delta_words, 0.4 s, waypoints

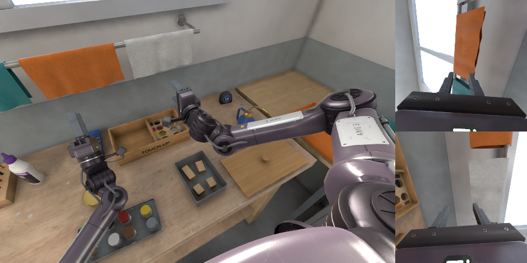R -81 369 544, -46 0 89, 0 -100 0, 56. L -364 357 394, -33 -71 62, -33 71 63, 36. Base. Head -27 47. Camera 640, 0 73 68, 100 0 0

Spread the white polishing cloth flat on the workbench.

R left 3 near 2 tipaway 0 L left 4 down 1 near 2 tipaway 0 B501485500
